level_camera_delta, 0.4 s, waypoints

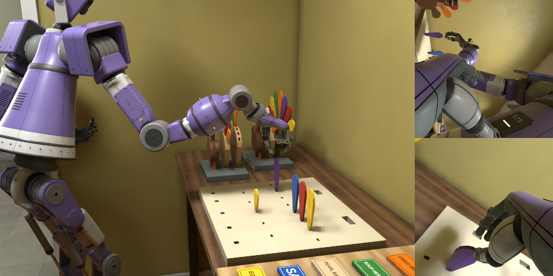R 218 412 1331, 12 99 2, 98 -12 17, 19, tips 15 30 124, 24 64 125, 6 64 125, -10 40 66. L -492 347 1541, 3 -70 -72, -100 -5 0, 96, tips 15 12 123, 21 -106 124, 4 -106 125, -13 -107 122. Base. Camera 583, -1 27 96, 100 3 0

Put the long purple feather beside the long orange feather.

R500531500500500500499t500501500i500499500m500499500r500500500 B500500500
